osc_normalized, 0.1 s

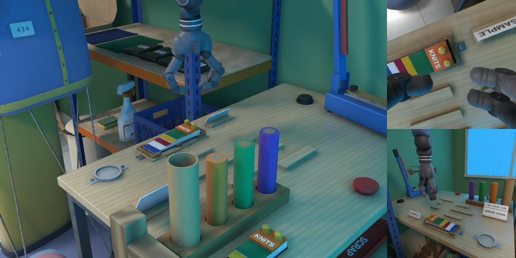R 633 176 144, 2 2 -100, 51 86 2, 42, tips 0 -34 160, 15 30 160, -15 30 160. Camera 1415 -709 603, -60 67 -44, 75 66 -2

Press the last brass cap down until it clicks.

[0.006, -0.003, 0.017, 0.000, 0.000, 0.000, 0.47, 0.000, 0.000, 0.000, 0.000, 0.000, 0.000, 0.000, 0.000, 0.000]
